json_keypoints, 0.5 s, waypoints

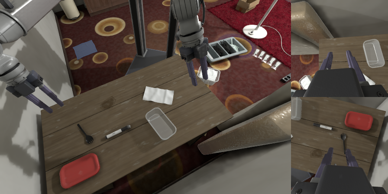R 915 -48 269, 13 28 -95, 81 -58 -7, 33. L 660 430 287, 24 42 -87, 74 -66 -12, 36. Camera 1003 370 696, -45 -22 -86, -33 94 -7
{"right": {"points": [900.1, -81.4, 382.7, 894.0, -32.2, 270.3, 936.6, -62.9, 266.9]}, "left": {"points": [630.7, 379.1, 391.9, 680.2, 411.3, 283.8, 639.2, 448.3, 290.3]}}

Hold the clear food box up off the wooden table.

{"right": {"points": [923.3, -87.5, 385.7, 918.7, -35.6, 274.4, 966.3, -58.1, 274.5]}, "left": {"points": [686.1, 276.0, 398.5, 754.6, 311.8, 302.5, 709.7, 344.4, 298.8]}}
